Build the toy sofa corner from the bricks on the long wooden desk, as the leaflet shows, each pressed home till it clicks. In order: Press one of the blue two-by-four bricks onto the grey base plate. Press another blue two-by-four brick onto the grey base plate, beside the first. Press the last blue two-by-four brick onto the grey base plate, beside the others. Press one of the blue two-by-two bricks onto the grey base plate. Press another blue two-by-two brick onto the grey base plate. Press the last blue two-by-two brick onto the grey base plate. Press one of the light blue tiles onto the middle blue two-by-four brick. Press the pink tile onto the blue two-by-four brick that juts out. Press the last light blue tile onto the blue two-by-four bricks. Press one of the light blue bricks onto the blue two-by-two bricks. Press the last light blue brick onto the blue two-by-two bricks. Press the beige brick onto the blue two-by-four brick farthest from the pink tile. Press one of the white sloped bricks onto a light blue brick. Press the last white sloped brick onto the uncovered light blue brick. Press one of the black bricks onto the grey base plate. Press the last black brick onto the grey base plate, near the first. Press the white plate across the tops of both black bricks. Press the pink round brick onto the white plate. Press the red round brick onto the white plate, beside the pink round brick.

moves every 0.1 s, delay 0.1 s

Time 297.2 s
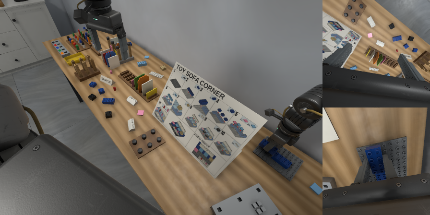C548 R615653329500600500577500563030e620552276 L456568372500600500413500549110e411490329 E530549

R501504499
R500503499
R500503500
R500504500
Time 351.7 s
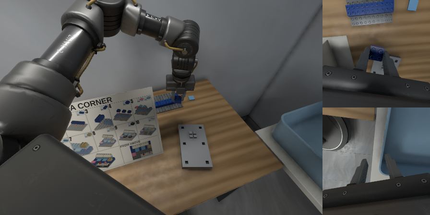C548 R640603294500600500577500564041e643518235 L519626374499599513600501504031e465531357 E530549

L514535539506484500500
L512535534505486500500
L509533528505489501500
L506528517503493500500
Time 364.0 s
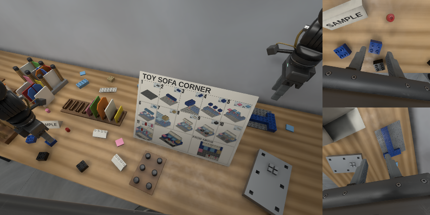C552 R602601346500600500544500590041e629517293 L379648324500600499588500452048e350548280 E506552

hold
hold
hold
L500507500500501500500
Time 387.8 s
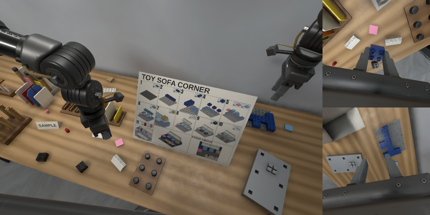C552 R602602346500600500544500590041e628517293 L453624317500600500538500408031e399529326 E506552

L558485494500524500500
L551487495500520500500e551487507
L537491496500515499500e537490502
L526493497500511499500
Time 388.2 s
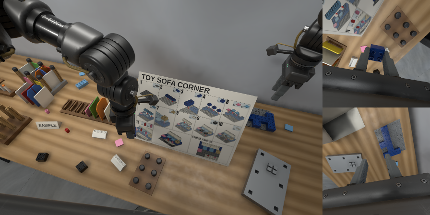C552 R602602346500600500544500590041e628517293 L476618315499600500507500400031e424524332 E506552

L512497499
hold
hold
hold
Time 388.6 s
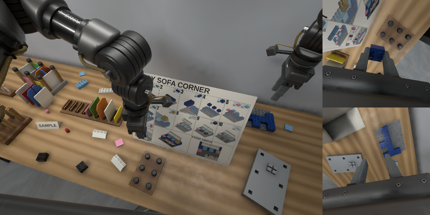C552 R602602346500600500544500590041e628517293 L484617315500600500497500400031e431522332 E506552

hold
B500500498
B500500492
B500500482
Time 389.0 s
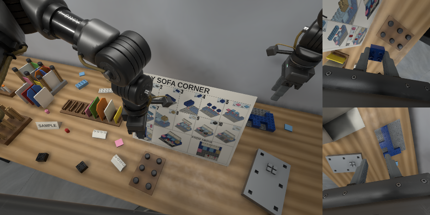C552 R602602346500600500544500590041e628517293 L483617315500600500497500400031e431522332 E506552

B500500471
R502500499 L502499499 B500500461
B500500452
R502500498 L501499500500501500500 B500500444
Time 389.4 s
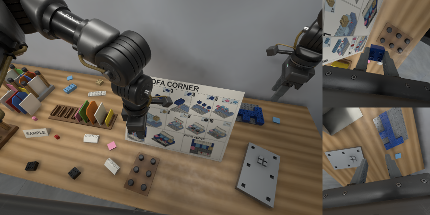C552 R602602346500600500544500590041e627517295 L484617314500600500497500400031e429522331 E506552

B500500437
L500500500 B500500430
B500500426
B500500422
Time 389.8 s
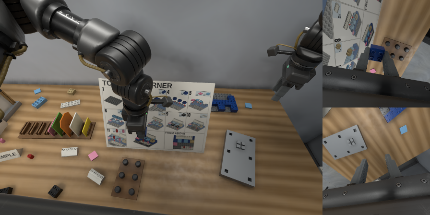C552 R602602345500600500544500590041e627517296 L484617315500600500496500400031e428522330 E506552

B500500418
B500500416
B500500415
B500500414
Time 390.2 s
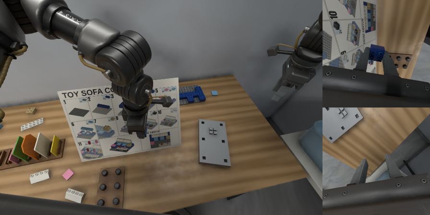C552 R602602345500600500544500590041e626517296 L484617315500600500496500400031e427522330 E506552

B500500415
R501500499 B500500419
B500500422
B500500427
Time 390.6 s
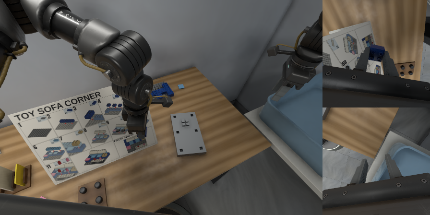C552 R603602345500600500544500590041e627517296 L484617315500600500496500400031e428522330 E506552

R498499500 B500500432
B500500440
B500500448
B500500457
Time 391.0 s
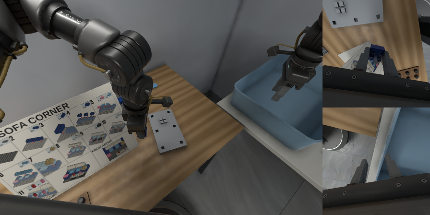C552 R602602345500600500544500590041e627517295 L484617315500600500496500400031e428522331 E506552

B500500466
R499500501 B500500475
B500500485
R498500501 L498500500
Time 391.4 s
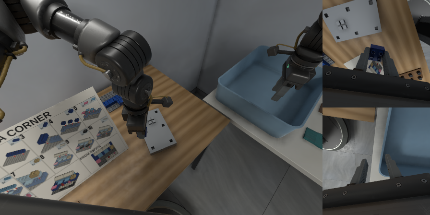C552 R602602346500600500544500590041e628517294 L484617315500600500496500400031e430522332 E506552

hold
hold
hold
hold
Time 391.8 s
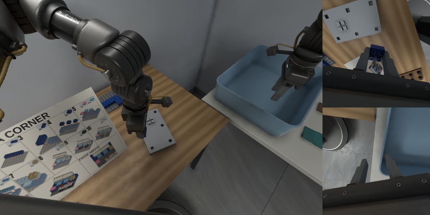C552 R602602346500600500544500590041e629517293 L483617315500600500496500400031e431522332 E506552

L497502507500494500500
L493504516500486500500
L488507527500476500500
L484509535500469500500
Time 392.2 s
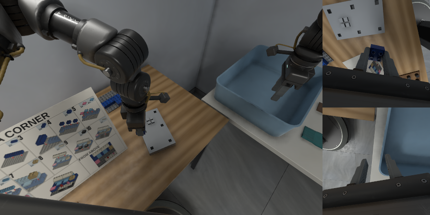C552 R602602346500600500544500590041e628517293 L482618319500600500509500400031e428523332 E506552

L482510539500466500500
L482510540501465500500
L483510540501464500500
L482510541501463500500e486509499
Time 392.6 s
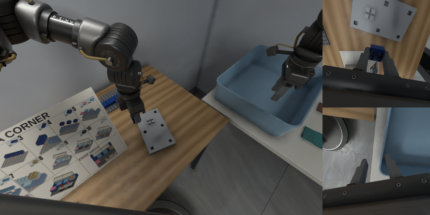C552 R602602346500600500544500590041e629517293 L475622334500600500554500416031e419528332 E506552

L481510540500463500500
L480511539500464500500
L478512538500463500500
L476513536501462500500
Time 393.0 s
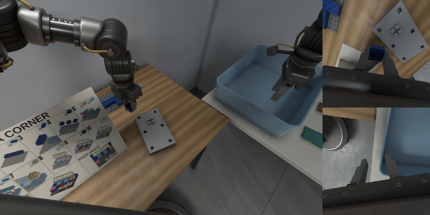C552 R602602346500600500544500590041e629517293 L467626350500600499588499453031e414532332 E506552

L474513533501462500500
L471515529501462501500
L467516525500462501500
L464517519500463500500
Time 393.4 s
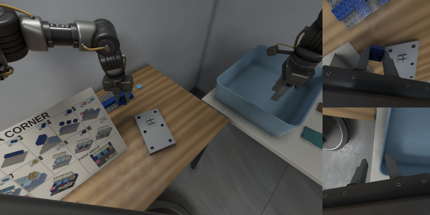C552 R602602346500600500544500590041e629517293 L456632363500600500600500505031e409539332 E506552

L461518514501464500500
L461520510501466500500e477513493
L464522507500470500500
L469523505500475500500
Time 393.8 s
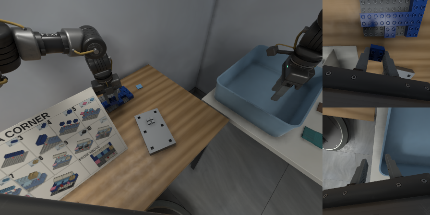C552 R602602346500600500544500590041e629518293 L441640368500600500586500552031e402546329 E506552

L480523503500484500500
L491519501500492500500
L498511500
L500504500
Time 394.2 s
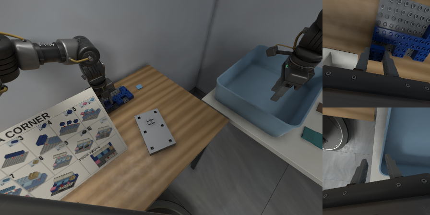C552 R602602346500600500544500590041e629518293 L433649369501600500573500568031e398552328 E506552

hold
hold
hold
L500507500
L499514501500501501500
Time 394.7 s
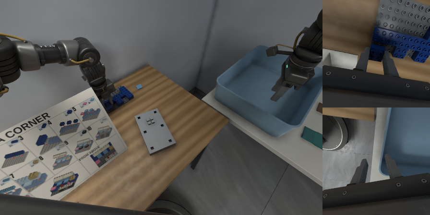C552 R602602346500600500544500590041e629518293 L433649369500600500573500568031e398553328 E506552

L498515502
L498509502
L499505502
L500503500
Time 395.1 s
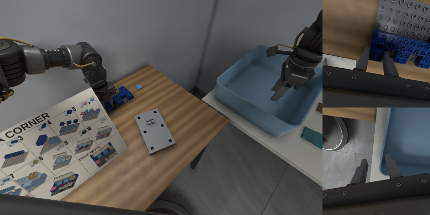C552 R602602346500600500544500590041e629518293 L433654370500600500574501567031e399556328 E506552

L500503500
L500504500
L500505499
L500505499
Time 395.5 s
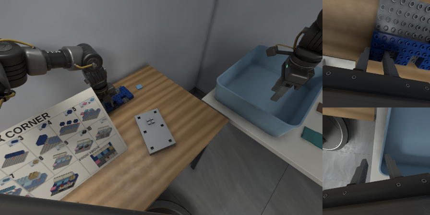C552 R602602346500600500544500590041e629518293 L433655370499600500574501567031e400557329 E506552

L500507499
L500508499
hold
L500506499500500500500
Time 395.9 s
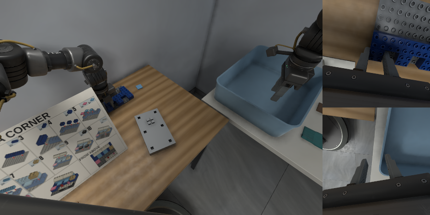C552 R602602346500600500544500590041e629518293 L432656371500600500574500567031e400558329 E506552

hold
hold
L500503499
L500500499500500500512
hold
